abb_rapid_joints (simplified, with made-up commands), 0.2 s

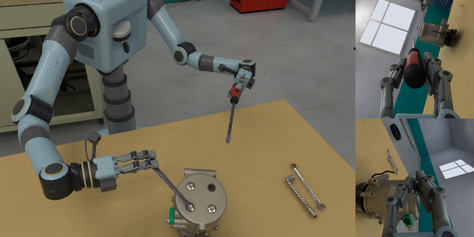R joints 30 61 61 138 -74 30, 570 -533 258, 67 74 -6, 29 -18 94, 5. L joints 48 -11 57 88 -76 23, 637 -85 212, 11 -98 15, -22 -17 -96, 30. Torso joints 329. Camera 851 -938 824, -35 67 -65, 88 47 1
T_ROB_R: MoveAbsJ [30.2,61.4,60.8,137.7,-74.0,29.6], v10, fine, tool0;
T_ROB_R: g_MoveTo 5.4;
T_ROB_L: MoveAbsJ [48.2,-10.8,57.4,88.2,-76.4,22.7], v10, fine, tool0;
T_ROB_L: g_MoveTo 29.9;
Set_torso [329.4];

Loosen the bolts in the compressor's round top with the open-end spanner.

T_ROB_R: MoveAbsJ [35.4,59.4,61.0,129.0,-75.6,35.2], v200, fine, tool0;
T_ROB_R: g_MoveTo 0.0;
T_ROB_L: MoveAbsJ [48.3,-10.8,57.3,88.4,-76.4,22.5], v10, fine, tool0;
T_ROB_L: g_MoveTo 1.0;
